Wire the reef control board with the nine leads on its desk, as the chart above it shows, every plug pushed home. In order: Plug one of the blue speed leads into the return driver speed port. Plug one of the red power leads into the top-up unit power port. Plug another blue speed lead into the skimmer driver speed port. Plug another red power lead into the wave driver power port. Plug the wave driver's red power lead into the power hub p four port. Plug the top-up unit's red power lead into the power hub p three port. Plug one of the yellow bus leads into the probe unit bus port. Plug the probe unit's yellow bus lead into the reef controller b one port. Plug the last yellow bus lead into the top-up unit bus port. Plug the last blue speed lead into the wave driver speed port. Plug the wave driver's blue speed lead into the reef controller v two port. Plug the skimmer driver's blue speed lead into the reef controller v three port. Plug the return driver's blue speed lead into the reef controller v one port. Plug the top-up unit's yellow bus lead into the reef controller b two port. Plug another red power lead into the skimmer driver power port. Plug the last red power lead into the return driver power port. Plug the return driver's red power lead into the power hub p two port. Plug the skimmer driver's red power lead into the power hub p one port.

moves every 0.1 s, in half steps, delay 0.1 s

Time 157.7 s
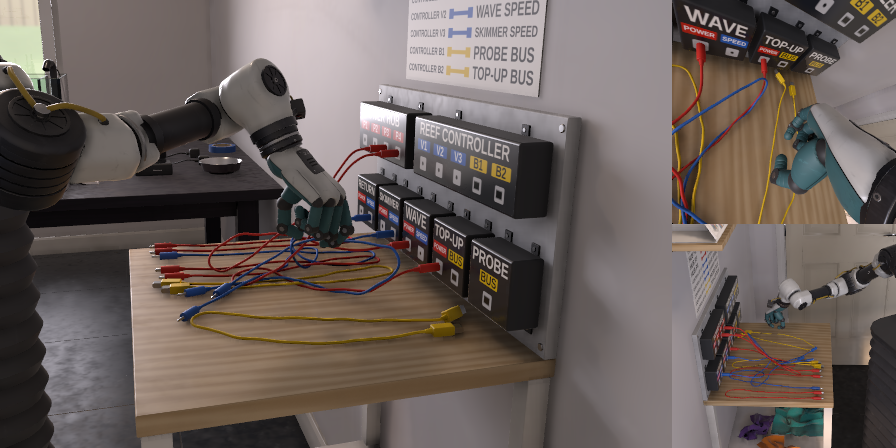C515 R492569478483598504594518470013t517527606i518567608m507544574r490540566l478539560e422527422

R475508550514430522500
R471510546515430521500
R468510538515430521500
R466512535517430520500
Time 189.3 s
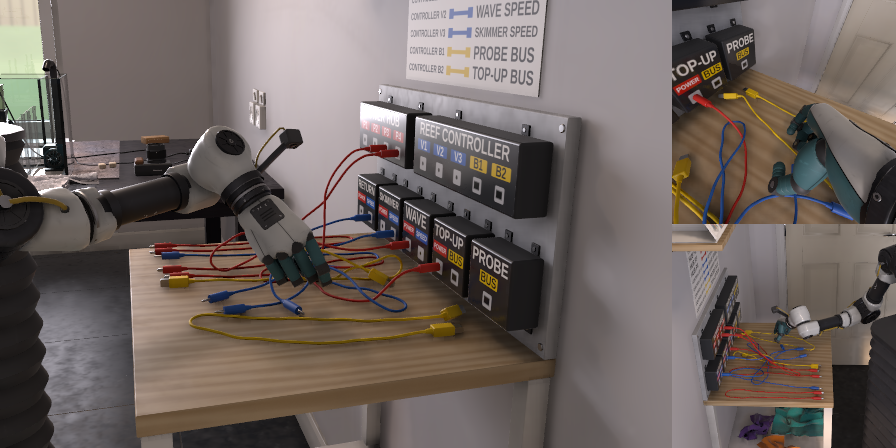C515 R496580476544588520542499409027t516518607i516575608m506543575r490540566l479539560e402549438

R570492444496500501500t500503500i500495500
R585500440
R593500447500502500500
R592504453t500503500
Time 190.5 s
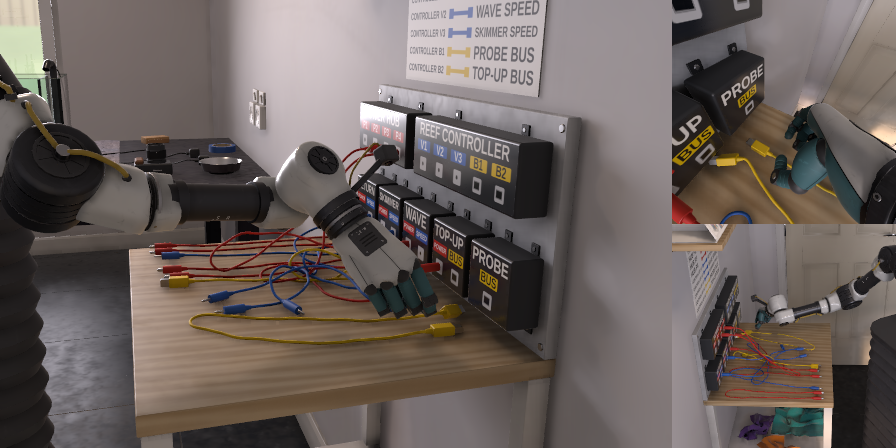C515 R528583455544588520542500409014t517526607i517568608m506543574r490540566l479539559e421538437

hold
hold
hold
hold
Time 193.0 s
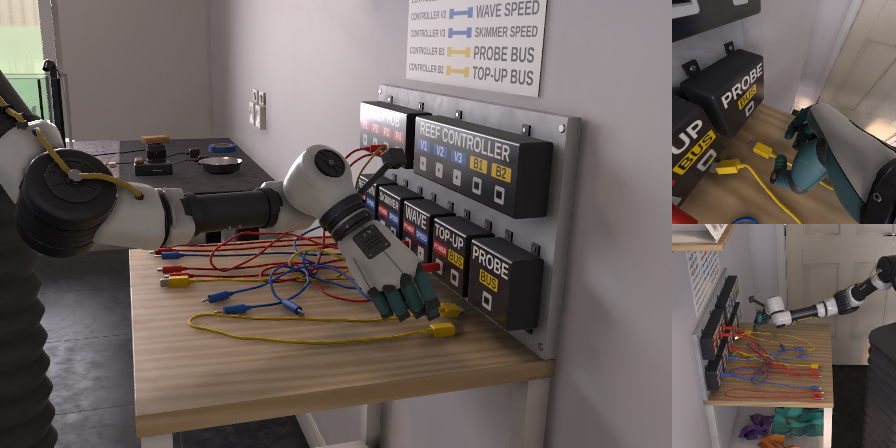C515 R531585456546587517535500406014t517526607i517567608m506543574r490540566l479539560e425545437

R525526517500520500500
R518530511
R511528505
R506520501
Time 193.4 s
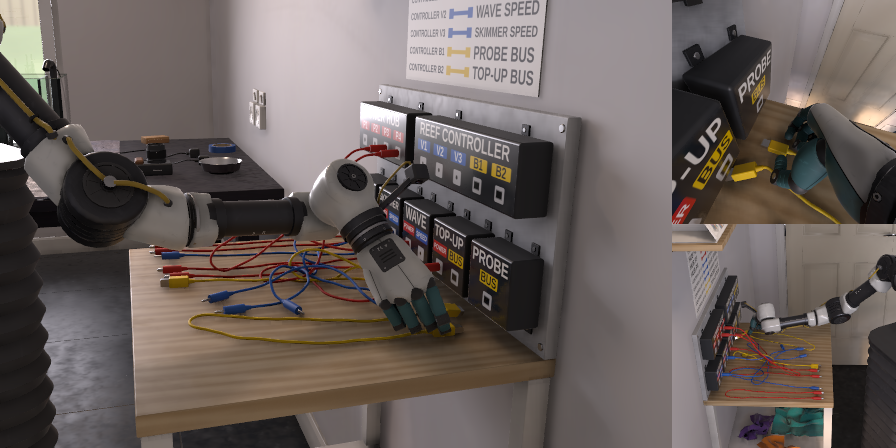C515 R536590458547587512524501403014t517526607i517567608m506543574r490540566l479539560e429547453

R500512500
R498508501
R497504500t501501500
hold
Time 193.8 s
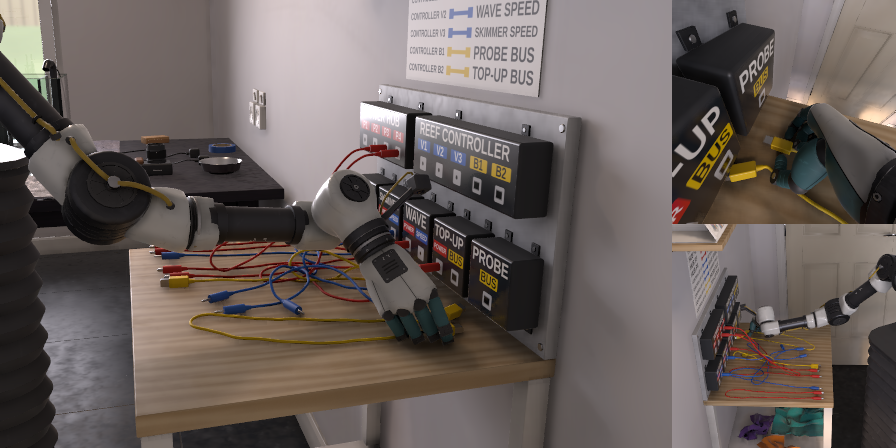C515 R537594458547587512524500403014t517526606i517567608m506543574r490540566l479539560e429548456

hold
Rt500505500i500495500
hold
Ri501495500
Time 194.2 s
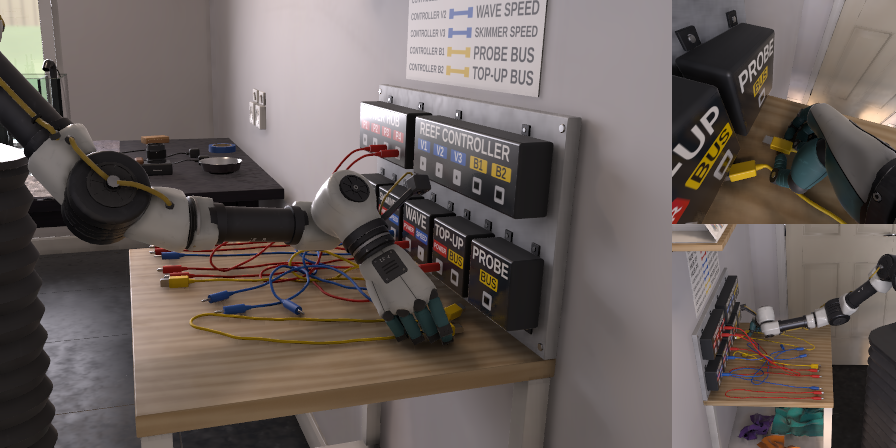C515 R537594458547587512524501403011t518528607i517565608m506543574r490540566l479539560e429548456

Ri501495500
Ri501495500
Rt499503500i500495500
Ri499500500
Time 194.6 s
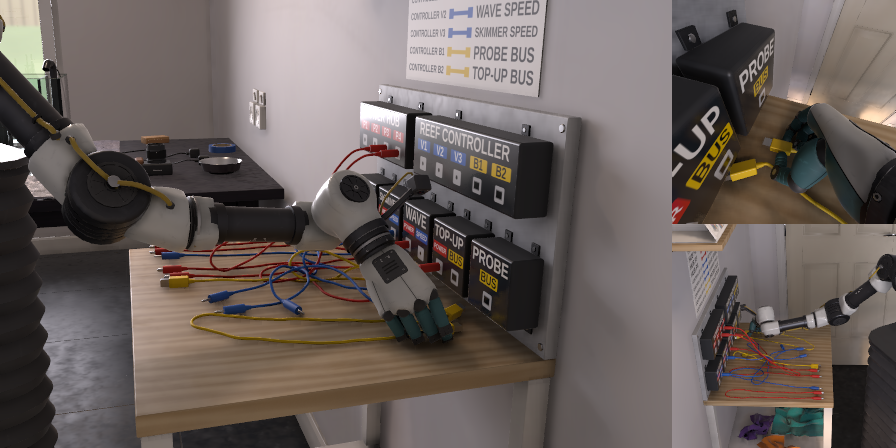C515 R537594458547587512524501403006t518530607i519559608m506543574r490540566l479539560e429548456

Rt500508496i501493496m500500499r500500499l500500499
Rt501515492i503486491m500500497r500500497l501500497
Rt502520489i504481488
R496498501m500500497r500500497l501501497
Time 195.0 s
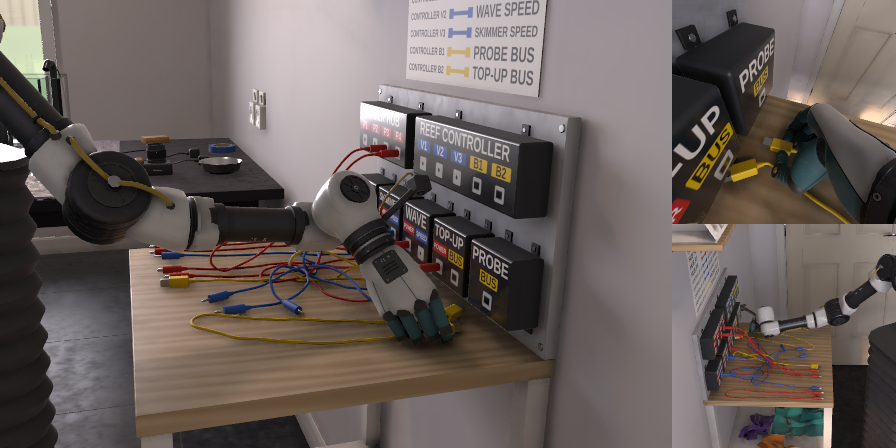C515 R537594458547587512524500403004t518532606i519559607m506543572r490540564l479539558e429548456

R497488500m500500497r500500497l501501497
R496478501i504480488m500500497r500500497
R494464499t501518490i503482489m500500497r500500497l500500498
R490456500t501514493i503486492m500500497r500500497l500500498
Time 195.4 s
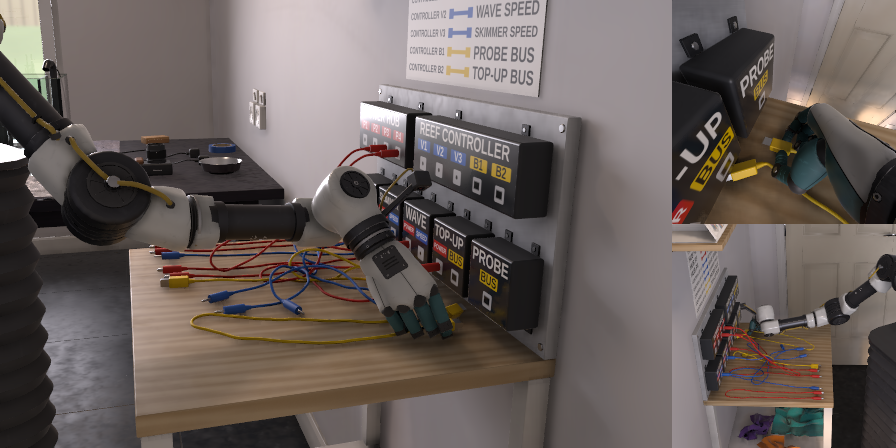C515 R537592458547587512524500403004t518532607i518559609m506543568r490540560l479540554e429548455

R485446496t500510495i502490494m500500497l500500498
R485446496m500500497r500501498l500501498
R488462497
Rm500501498
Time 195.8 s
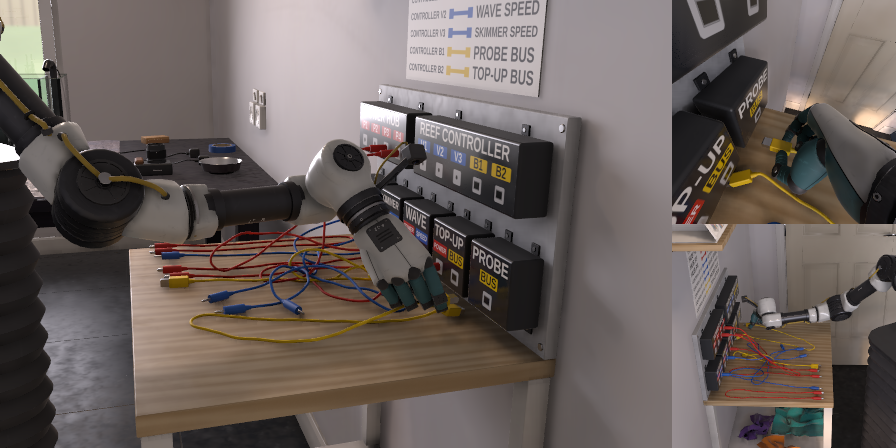C515 R535582458548587512524500403004t518532607i518559609m506543564r491540557l479540552e429546449

Rr499501499l500501499
Rm500501499
R498496501r500501499
hold
Rr500502499
R497494500
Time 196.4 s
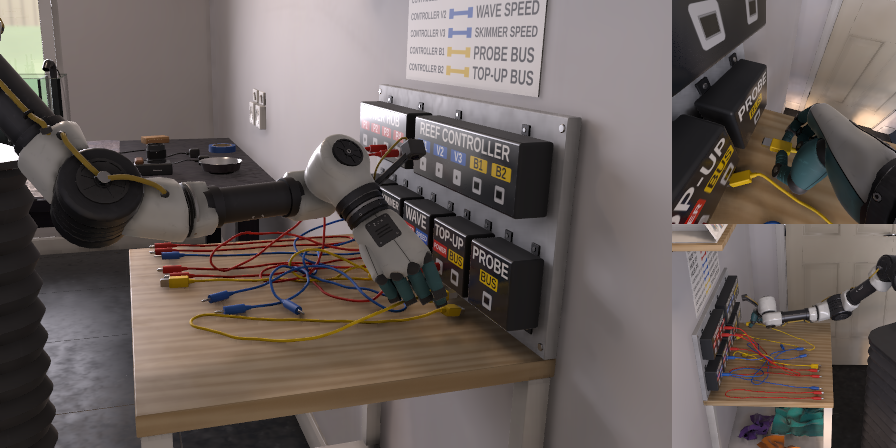C515 R534582458547587512524500403004t518533607i519558608m506545563r490542556l478542551e429546448

hold
hold
hold
R505498489500502500500
R513498478502504499500
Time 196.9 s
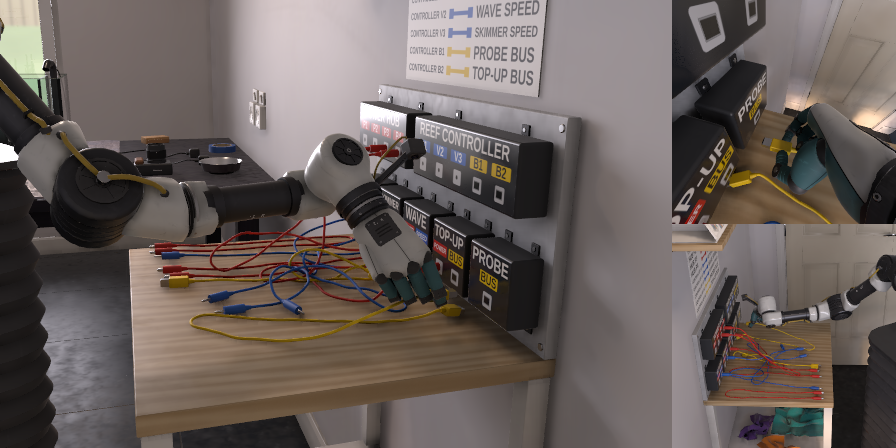C515 R534581458547587512524500403004t518533607i519558608m506545563r490543556l478542551e429546448

R520498473503504498500
R520498473503502498500
R518498474504502499500
R517498475504502499500
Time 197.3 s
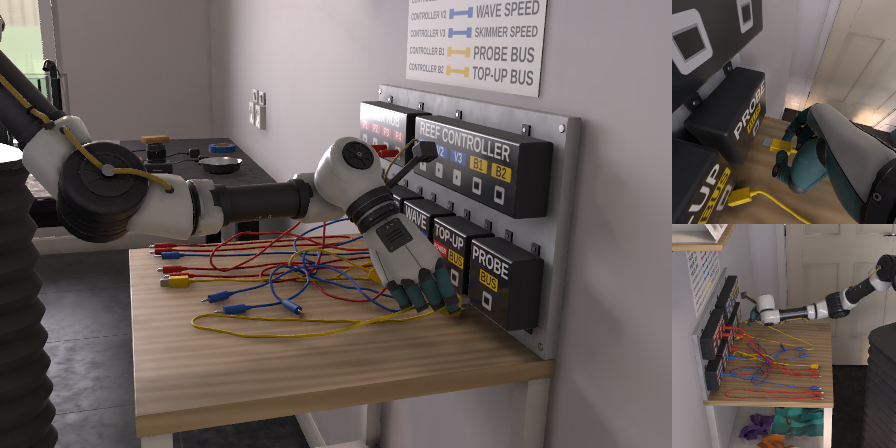C515 R538582453548587513522502403004t518533607i519558608m506545563r490543556l478542551e431544448

R510496483
hold
hold
hold
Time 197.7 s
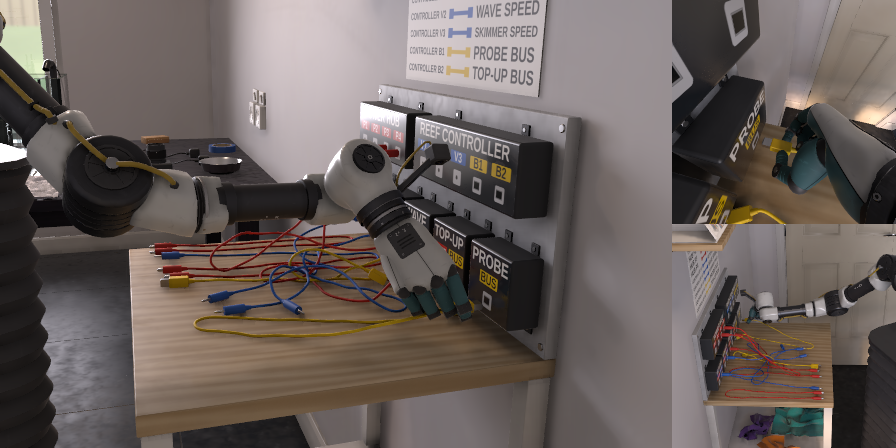C515 R541582449548586514521504402004t518533607i519558608m506545563r490543556l478542551e433542448

hold
R502492506496500498500
R507490510492500496500
R510490510
R508492507
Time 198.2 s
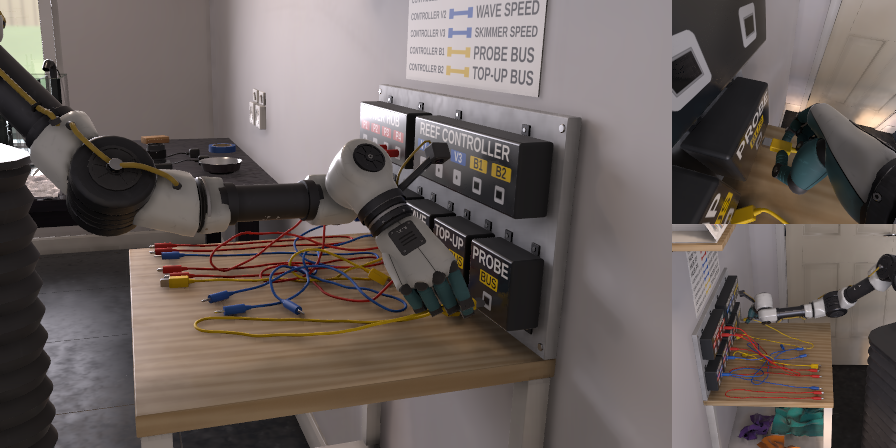C515 R542582450550586511521500402004t518533607i519559608m506545563r490543556l478542551e433542450

R505494504
R502492503
R502494503
R504496502t502511494i502489494
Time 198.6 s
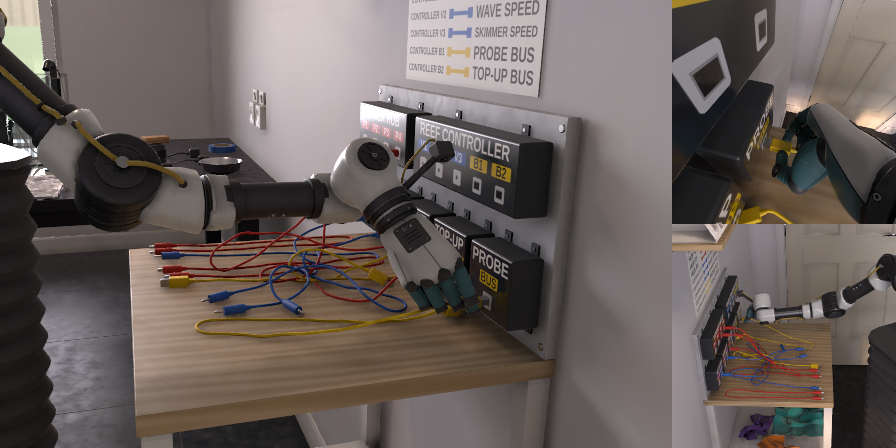C515 R543581451550586511521500402004t518533607i519559608m506545563r490543556l478542551e434542453

Rt502513493i502487493
Rt503515492i503485491
R501494502t503516491i504483490
Rt503518489i504482488
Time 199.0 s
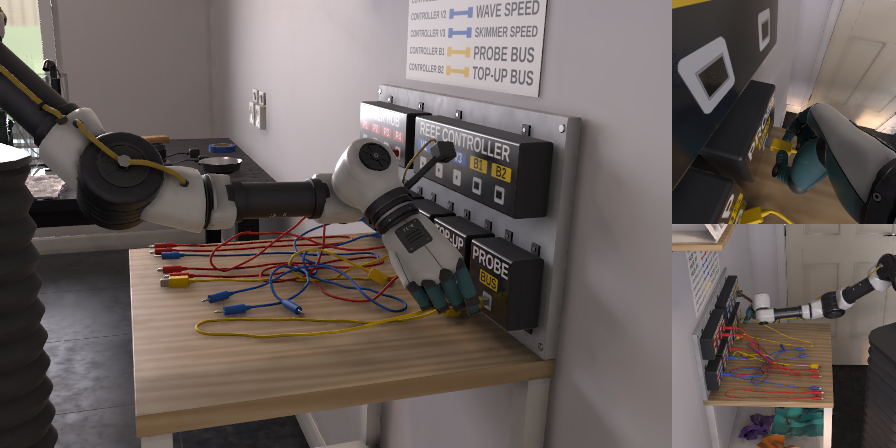C515 R544581451550586511521500402004t518533607i518559609m506545563r490543556l478542551e435542453

Rt503520488i504480487
R504494502t504525484i506476483
R507494502499496498500t504526483i506475482
R511492505500494497500t504526482i506475481
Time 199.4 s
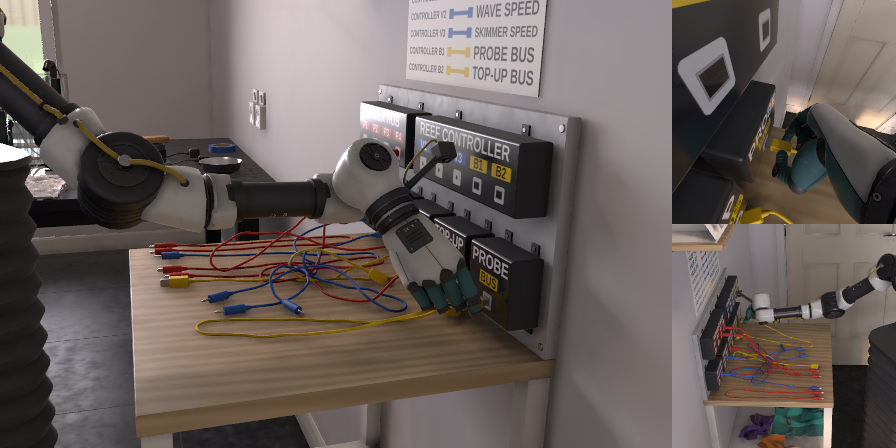C515 R544581451550586511521500402004t518533607i518559609m506545563r490543556l478542551e435542454

R514494505
R518492507500498500500
R520494510500498500500
R520494510
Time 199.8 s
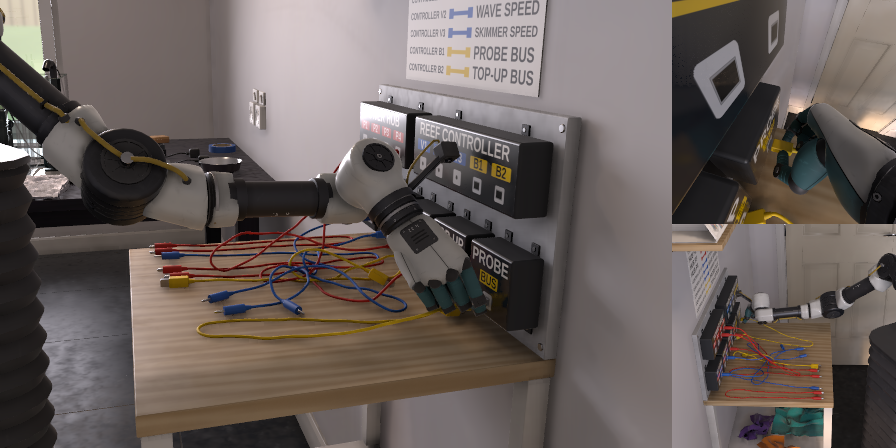C515 R546581451549586512523500403004t516533607i518559609m506545563r490543556l478542551e436541455

hold
hold
R509494506
R505496504
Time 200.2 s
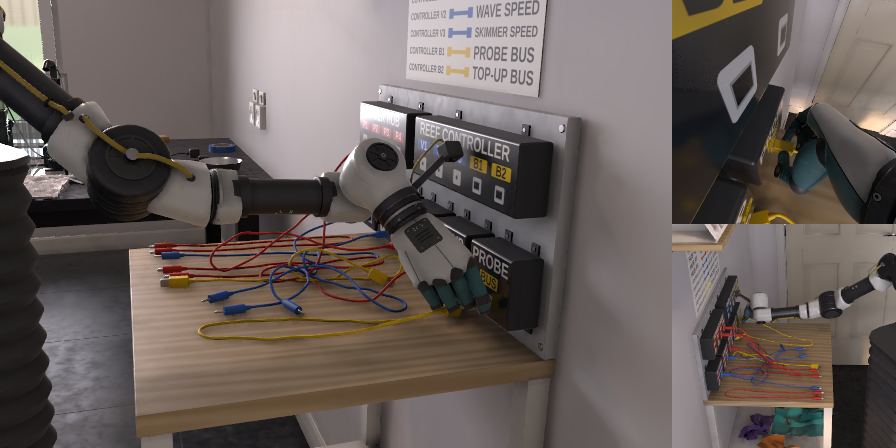C515 R547581452550586512524500403004t515533607i518559609m506545563r490543556l478542551e437540457

R498496501
R494498499
hold
hold
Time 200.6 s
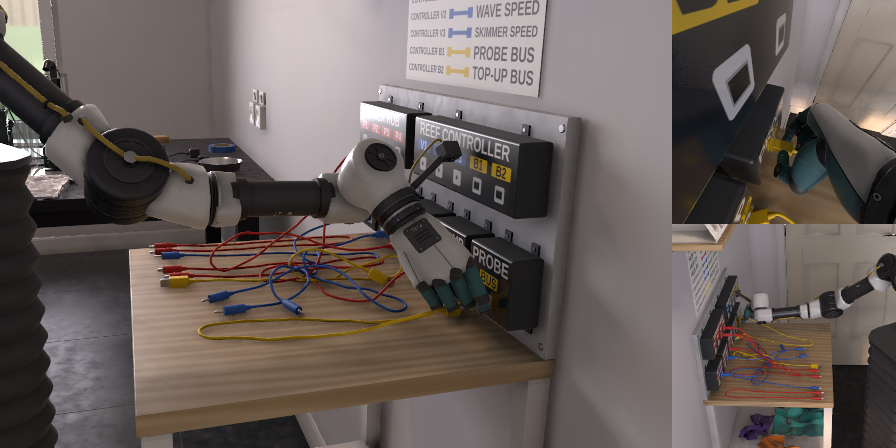C515 R547581452550586512524500403004t516533607i518559610m506545563r490543556l478542551e436541456

hold
Rt502514492i503485491
Rt499500500i500499500
Rt499498500i499502500
Rt500495501i499505500
Rt500492500i499509499m500499503r500499502l500499501
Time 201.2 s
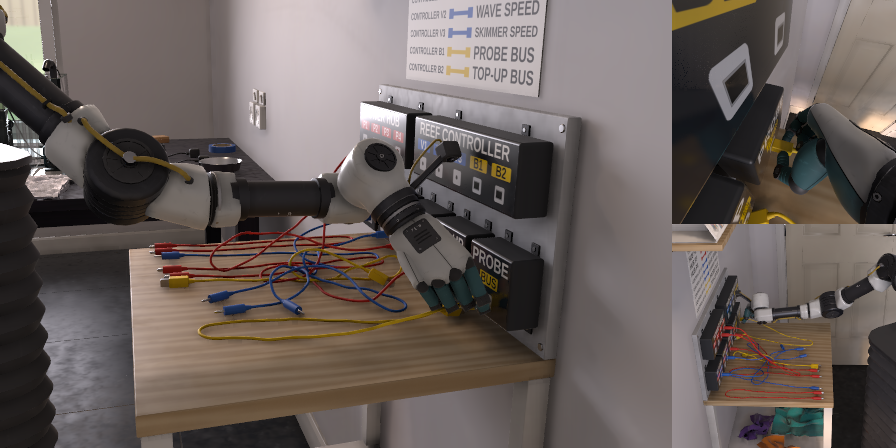C515 R546581452550586512524500403006t516532607i518561610m506545563r490543556l478542551e436541455

Rt501493500i499507499m500499506r500496503l500498505
Rt501499499i500503498m500500506r500499505l500499504
Ri500499499m500500506r500499504l500499503
R490484497m500500505r500501505l501499504
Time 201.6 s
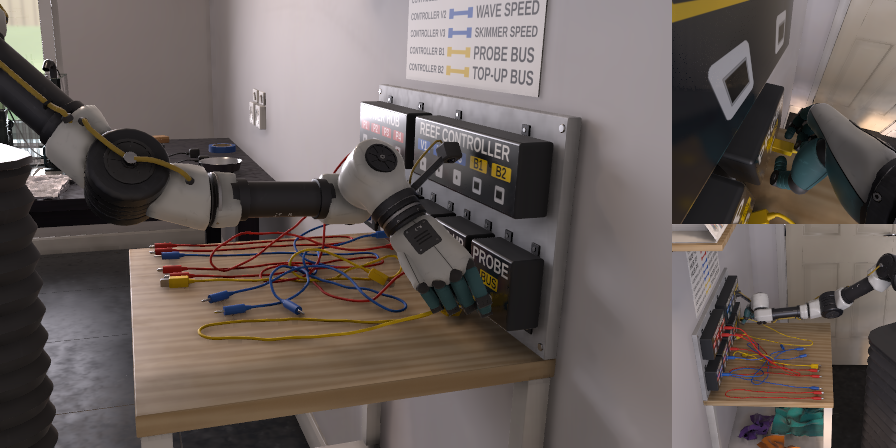C515 R547581452550586512524500403015t517526607i517568608m506544569r490541560l478540555e436541455

R480466493m500500504l501499504
R462450488502500499500r500500503l501500503
R441446486503498500500
R436464500506492505500m500500501r500499501l500500501
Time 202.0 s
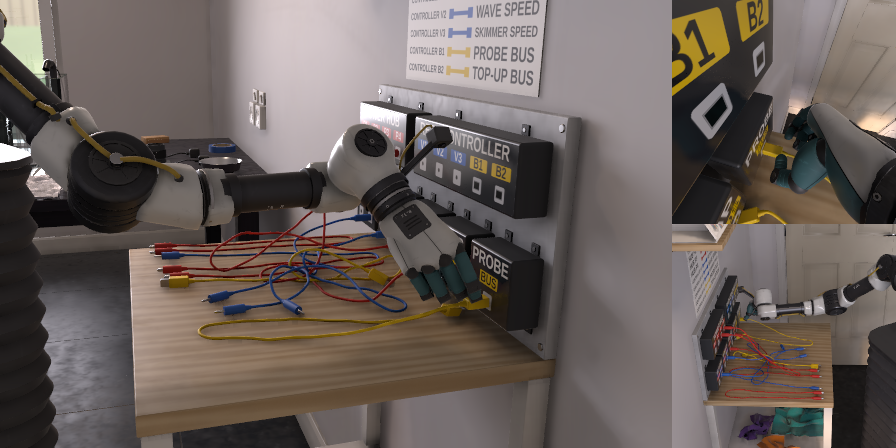C515 R543576450550586512524500403013t517527606i517567608m506544573r490541564l479539559e434541448

R445496520514482512500r500499501
R464522539519476516500
R481528546523474515500r500500501
R491526549525474514500
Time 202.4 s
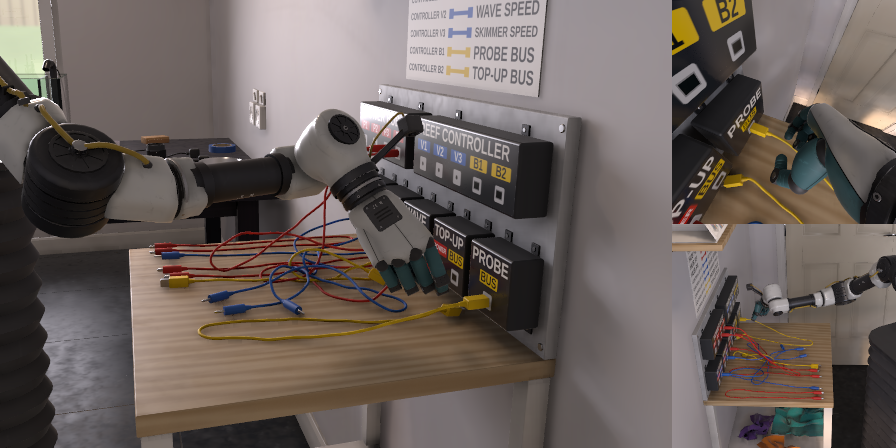C515 R532575455542587526535511407013t517527606i517567608m506543574r490540566l479539559e429537432

R496522545525476514500
R498516538523478511500
R501508529518484507500
R500502517511490505500
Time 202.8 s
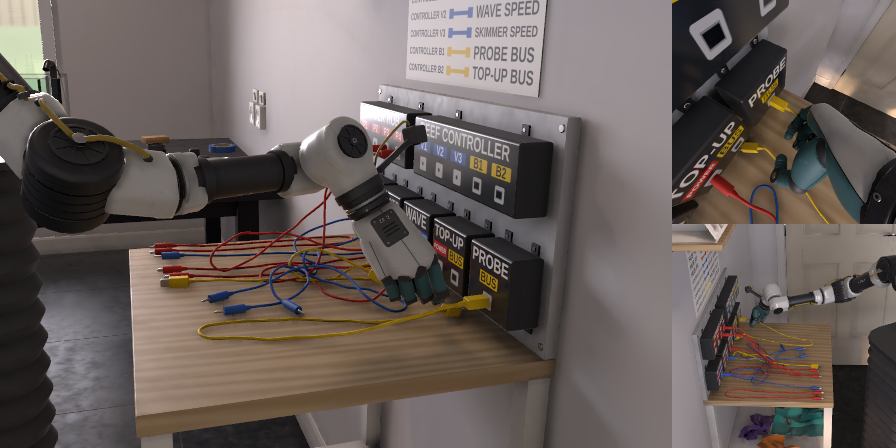C515 R531580464529584546548529417013t517527606i517567608m506543574r490540566l479539560e430535430

R499498508
hold
hold
R511512509494494495500
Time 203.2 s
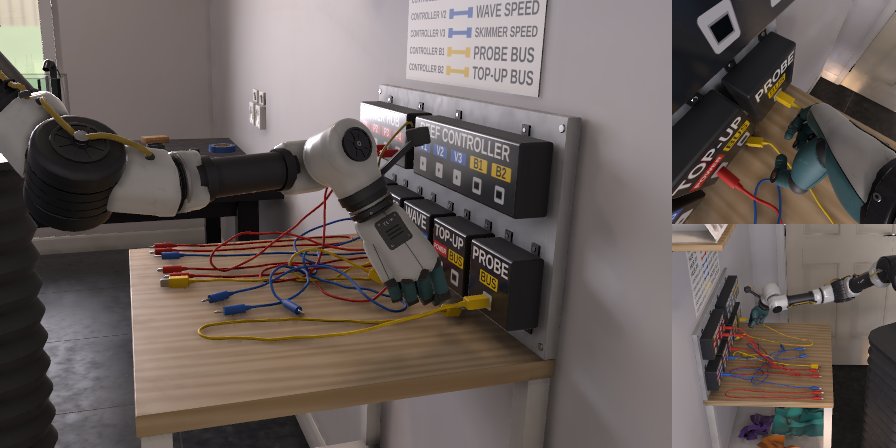C515 R531580466526583550550533420013t517527606i517567608m506543574r490540566l479539560e430535430

R525528517489488491500
R532538524487486489500
R532534524489488491500
R525528521490492493500
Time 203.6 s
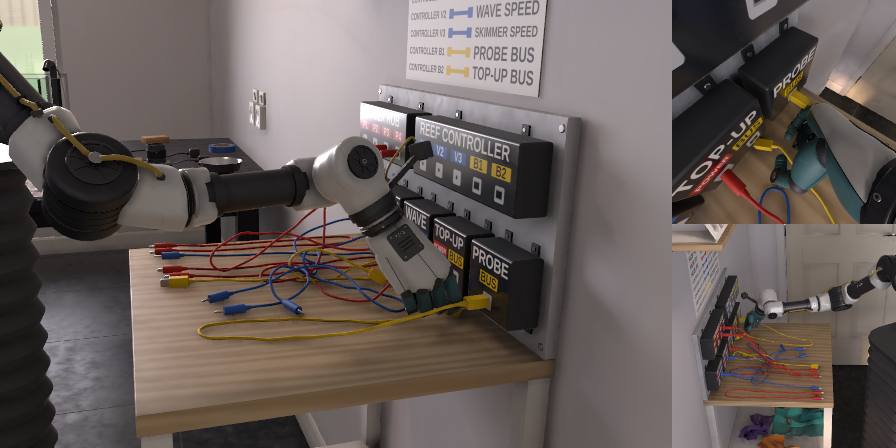C515 R536585468526584547556526421013t517527606i517567608m506543574r490540566l479539560e431540439

R519520516494494495500
R510512510496498495500
R505506506
R500502503
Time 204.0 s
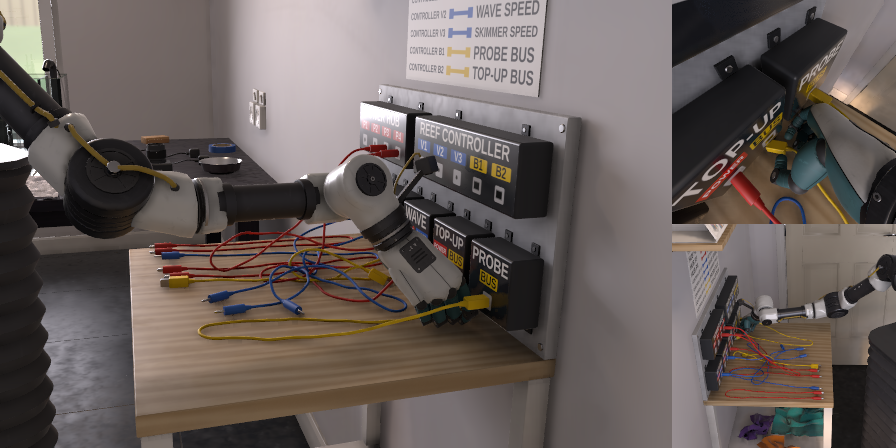C515 R541591472528586544561520423013t517527606i517567608m506543574r490540566l479539560e432543449

R498498501500500500500
hold
hold
hold
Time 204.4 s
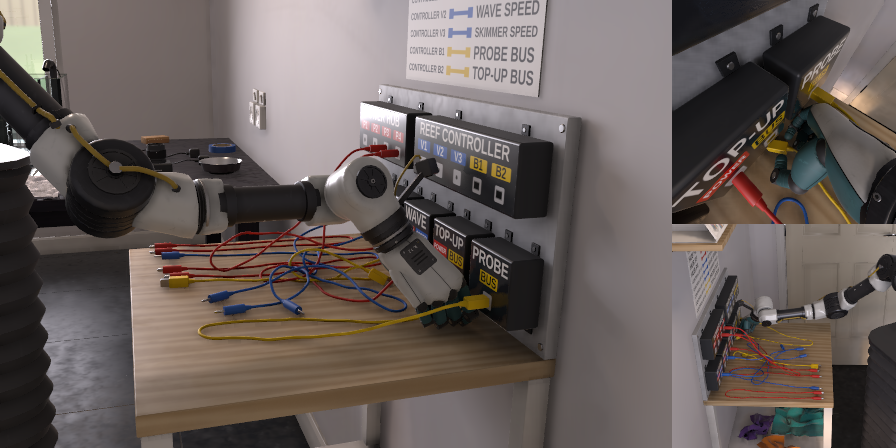C515 R541591472528586544561520423013t517527606i517567608m506543574r490540566l479539560e432543451

Rt501505500i501495500
hold
Ri500495500
Rt500502500i500495500
Ri501495500
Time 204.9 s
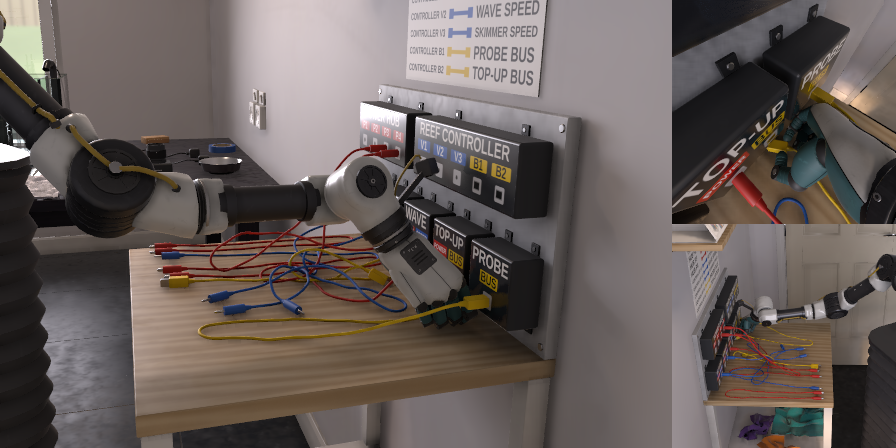C515 R541591472528586544561520423007t518531606i518563608m506544574r490540566l479539560e432543451

Rt499497500i500499499
Rt500505497i501493496m500500498r500500498l500500499
Rt502514493i503487492m500500497r500500497l501500497
Rt503520490i504482489m500500497
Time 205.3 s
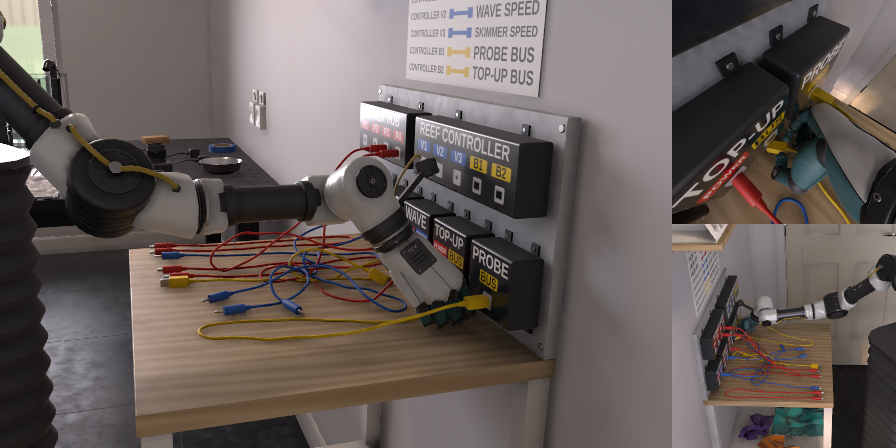C515 R541591472528586544561520423005t517531606i518559607m506544574r490540566l479539559e432543451

Rt502520489m500500497r500500497l501501497
R497492500499500498500i501481488m500500497r500500497
R486498491496502498500m500500497r500500497l500500498
R473498483492506496500m500500497r500500497l500500498
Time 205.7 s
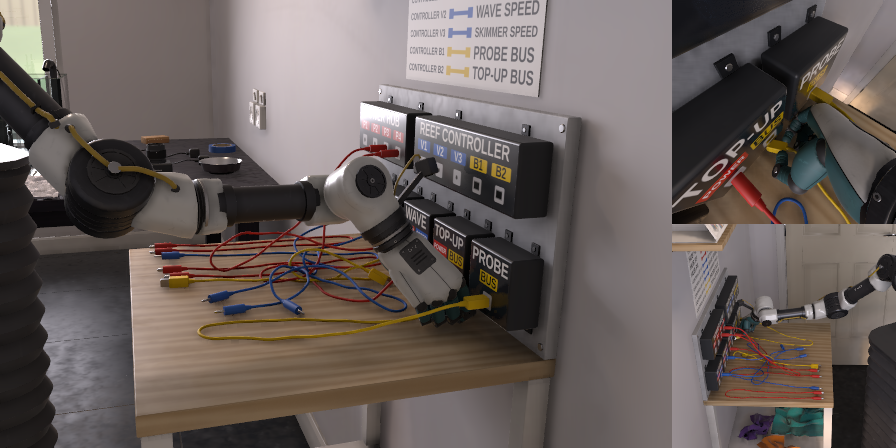C515 R541591472528586544560520423004t518532607i518559608m506544569r490540562l479540556e432543450

R460500479487514492500m500500497l500500498
R456506480483518487500m500500497r500501497l500501498
R461512484481520487500
R473514490483518490500m500501498l500501498
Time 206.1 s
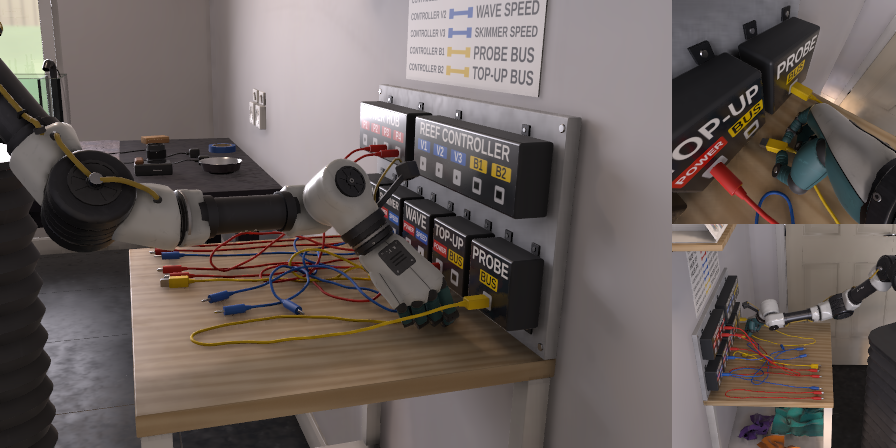C515 R535592468536587534555510417004t518533607i518559608m506544566r491540558l479540553e427547445

R485510496488514494500m500501498r499501499
R490500497493510498500
R492488499
R489474498r500501499l500501500
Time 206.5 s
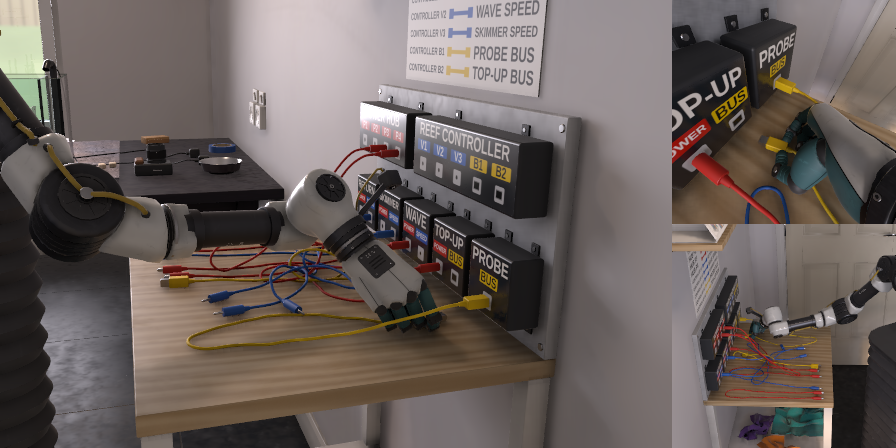C515 R532593466543587522546500411004t518533607i518559608m506545563r490542557l478541551e423550447

R489458498500502500500
R488446497500504500500
R488438497500506500500
R489448498
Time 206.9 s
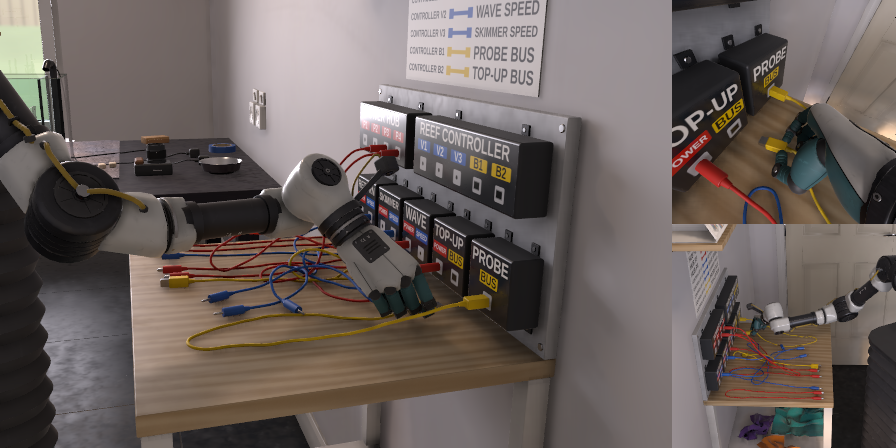C515 R530587465544587521544499410004t518533607i518559609m506545563r490542556l478542551e424549443

R493470500
hold
hold
hold
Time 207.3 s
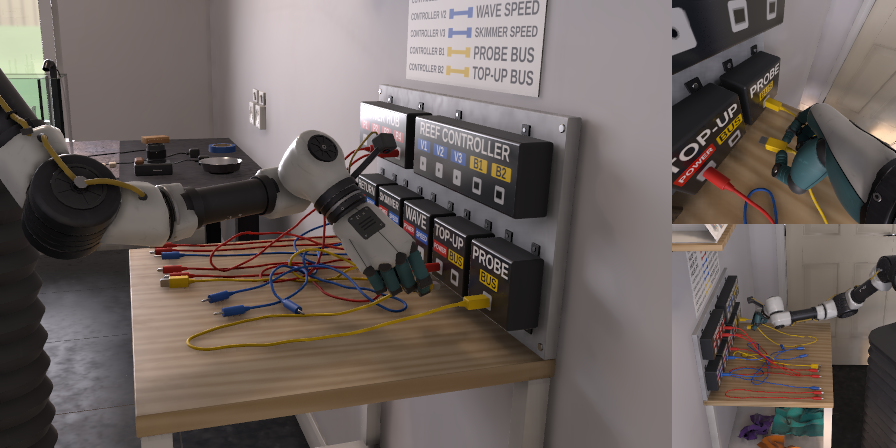C515 R529580465544588520543500409004t518533607i518559609m506545563r490542556l478542551e424547440

R495470496502502499500
R489444491502504499500
R483414487500508497500
R478402487499508498500
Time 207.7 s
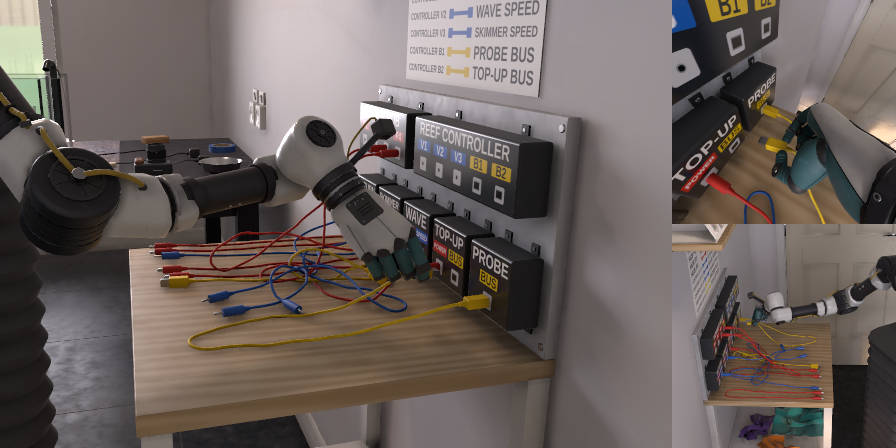C515 R528574463545587520541500409004t518533607i518559609m506545563r490542556l478542551e425544437

R482392489498510501500
R488390487500510503500
R499388486502508503500
R511396485502508503500
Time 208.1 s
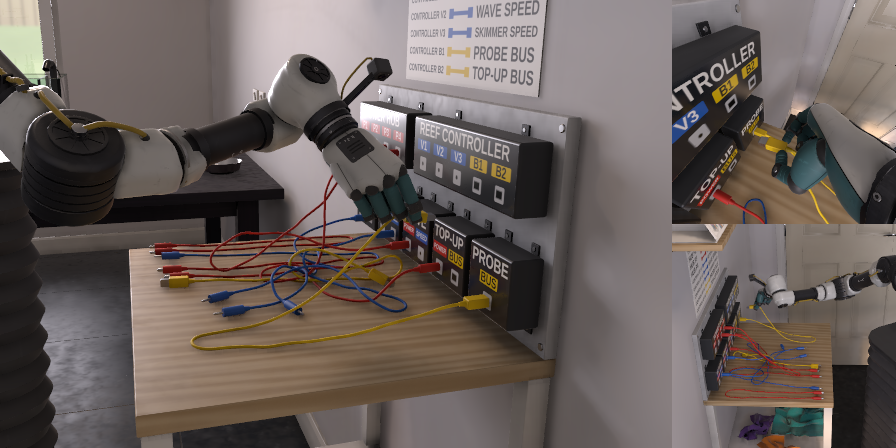C515 R525553460546587517534500406004t518533607i518559609m506545563r490542556l478542551e431533429

R532430489504506502500
R548474497504504502500
R545510507
R532524514
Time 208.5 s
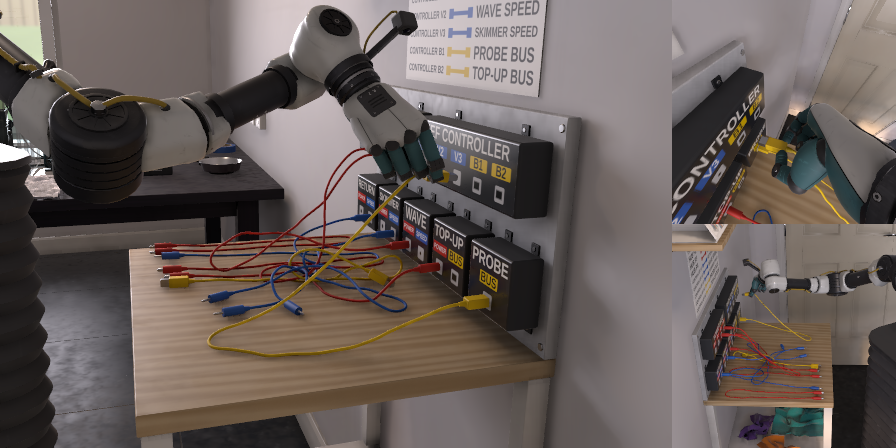C515 R532542458545587518531503405004t518533607i518559609m506545563r490542556l478542551e437527432

R515520511
R504506505
hold
hold
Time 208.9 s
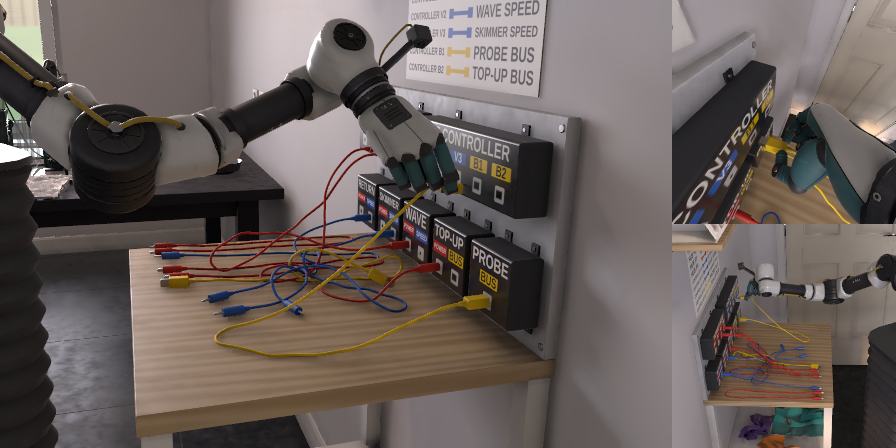C515 R535545460545587517531503405004t518533607i518559609m506545563r490542556l478542551e438532441

hold
R504500502492506496500
R509502506484510495500
R511502509486510495500
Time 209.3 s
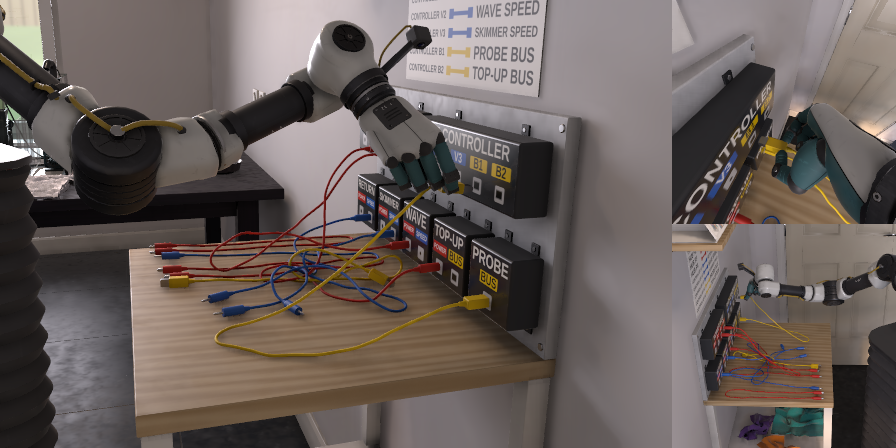C515 R536546460547587513529499404004t518533607i518559609m506545563r490542556l478542551e438533443

R511498509
R508494504
R504492502
R507494502
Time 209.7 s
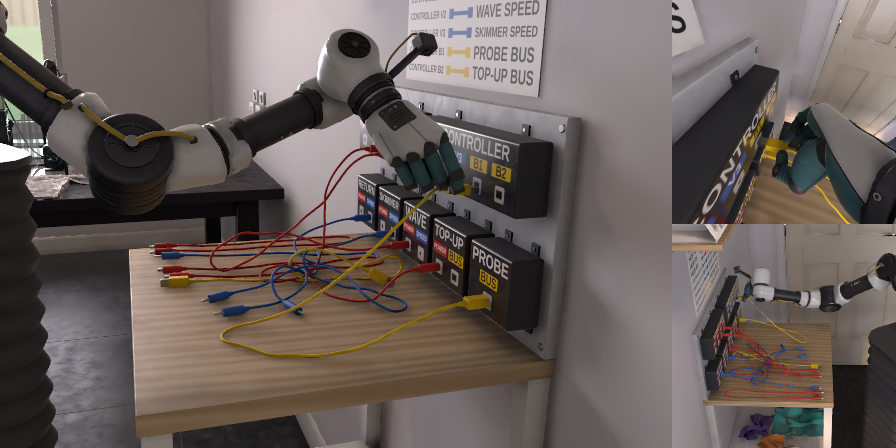C515 R538546460549587508525494403004t518533607i518559609m506545563r490542556l478542551e439536451

R508498504
R506500505
R506500505500498500500
Rt503519489i505480486r500501500
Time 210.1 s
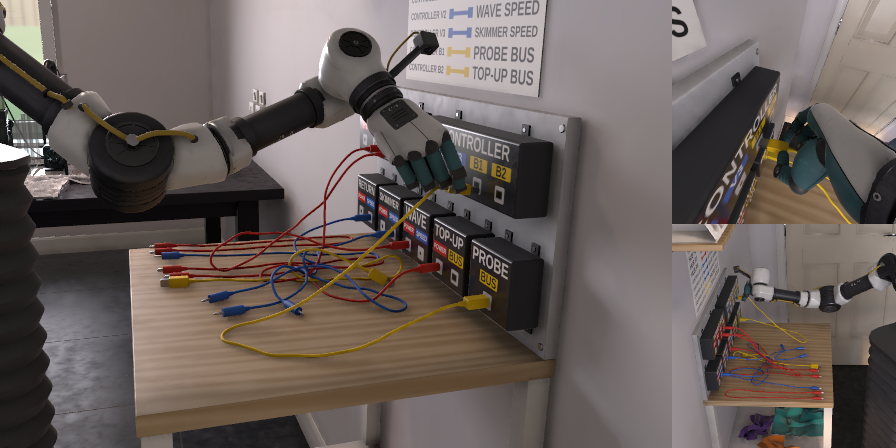C515 R539546461549587508525494403004t516533607i518559609m506545563r490542556l478542551e439536452

hold
hold
R496498501
R487498499
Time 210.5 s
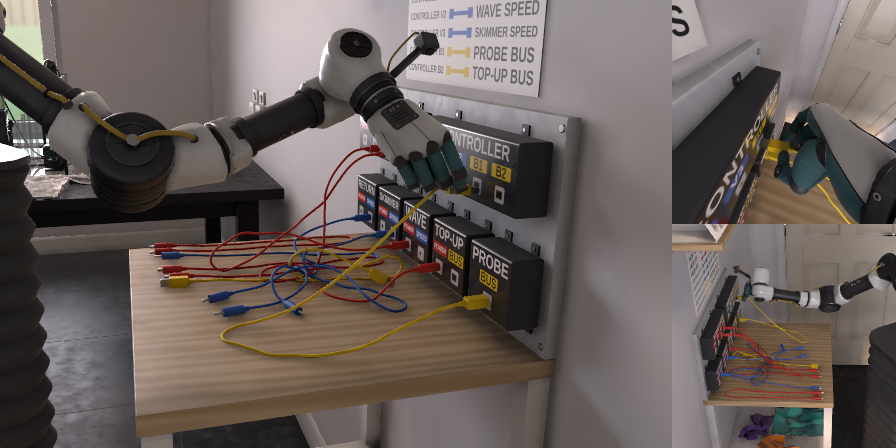C515 R539546460549587508526494404004t515533607i518559609m506545563r490543556l478542551e439536453

R482504496
R481504494
hold
hold
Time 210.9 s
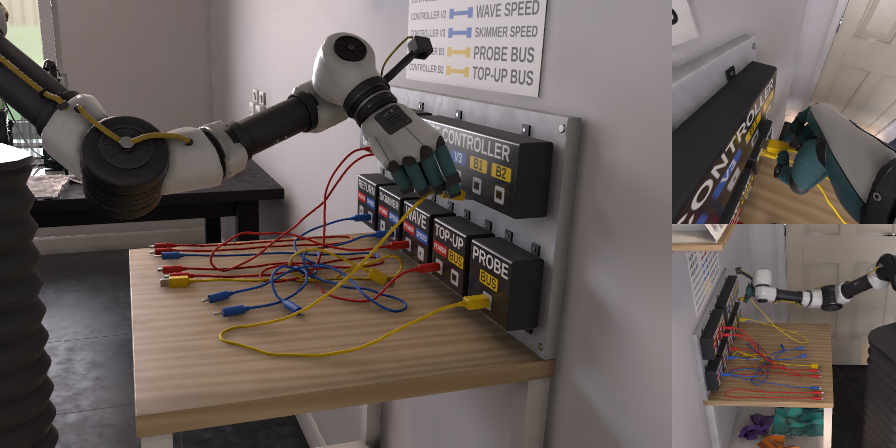C515 R536547460549587508526494404004t516533607i518559609m506545563r490543556l478542551e438536448

hold
hold
hold
R500488503507506502500
R502480506514510505500
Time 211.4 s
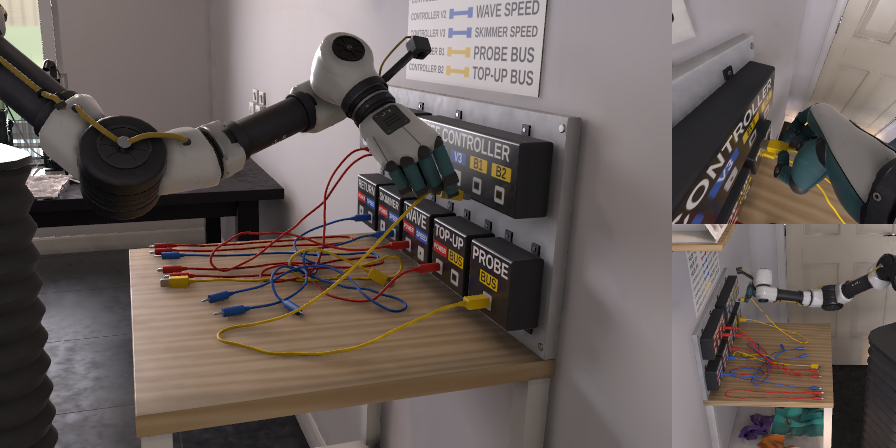C515 R536547460548587508526495404003t516533606i518559609m506545563r490543556l478542551e438536448

R503482508512508503500
R505492506
R508496504
R510496503
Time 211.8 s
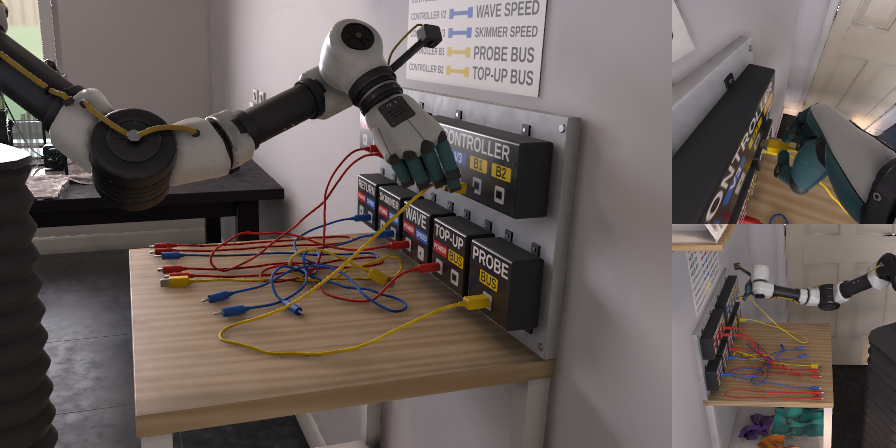C515 R538545461547587512521502402003t516534606i518558609m506545563r490543556l478542551e440534451

R507492502
R504492505
R505494504
R507498502
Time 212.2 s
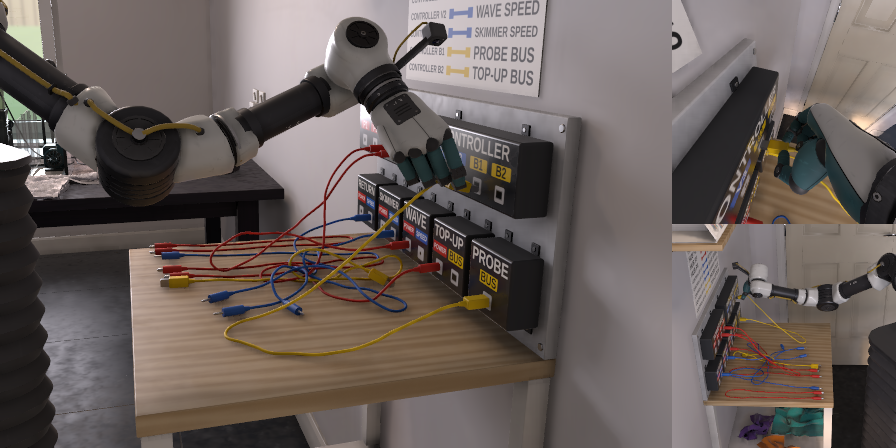C515 R539544461547588511521501402003t515534606i518558608m506545563r490543556l478542551e441534454

R507500502
Rt505518490
hold
hold
hold
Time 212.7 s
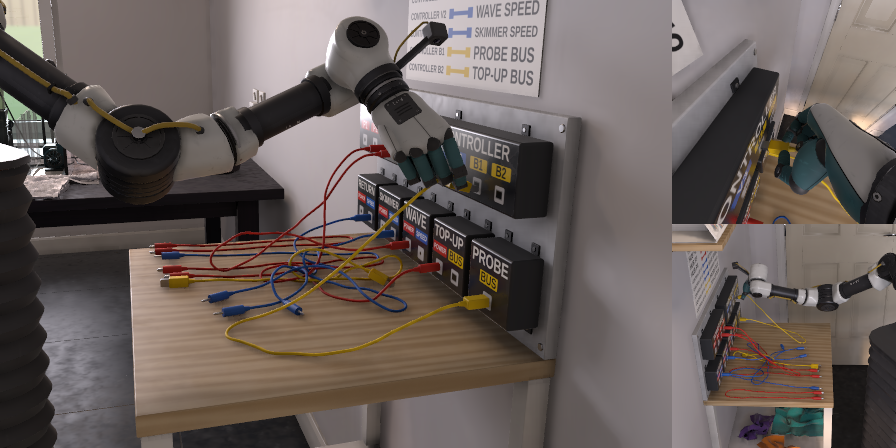C515 R539544461547587512521501402003t515534606i518558608m506545563r490543556l478542551e441534454

R508504504
R512506506
hold
hold
